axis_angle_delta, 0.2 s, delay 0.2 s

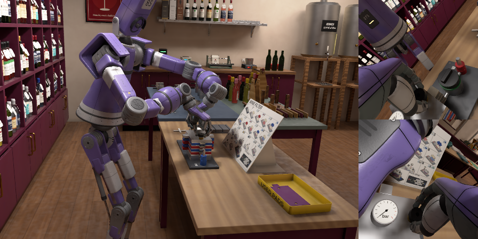R 467 -74 142, -1 -1 -100, 100 -4 -1, 25, tips 13 26 124, 24 66 125, 6 66 125, -10 43 56. L 414 46 141, 0 1 -100, 100 -4 0, 25, tips 17 -27 124, 24 -65 125, 6 -67 125, -10 -44 55. Base. Camera 772 -1634 618, -25 94 -25, 96 27 4

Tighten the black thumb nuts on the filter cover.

right position: 0.0 0.0 0.0; rotation: 0.01 0.00 1.00 31.1; gripper: 3.5; thumb: 0.0 -0.6 -0.1; index: 0.0 0.5 0.0; middle: 0.0 0.6 0.0; ring: 0.0 -0.1 0.2
left position: -0.1 -0.1 0.0; rotation: -0.01 0.00 1.00 31.2; gripper: 3.4; thumb: -0.1 0.6 0.0; index: 0.0 -0.7 0.0; middle: 0.0 -0.6 0.0; ring: 0.0 0.1 0.2
base: 0.0 0.0 0.0
